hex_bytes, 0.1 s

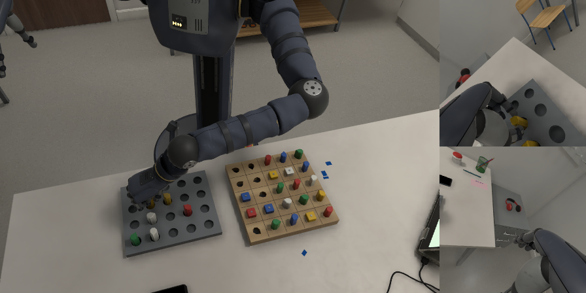R -473 464 638, 0 100 0, -30 0 -95, 96, tips 15 -12 123, 21 106 124, 4 106 125, -13 107 122, -28 104 102. L -176 737 418, -1 100 0, 98 1 18, 8, tips 15 -30 124, 16 -61 126, 6 -44 74, -10 -40 66, -21 -39 59. Camera 1526, 1 78 63, 100 -1 0

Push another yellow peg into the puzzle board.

800800800800800800000800800800800800800800800800800800800800800800800800800800800800F7E800817801800800800800800800800800800800800800
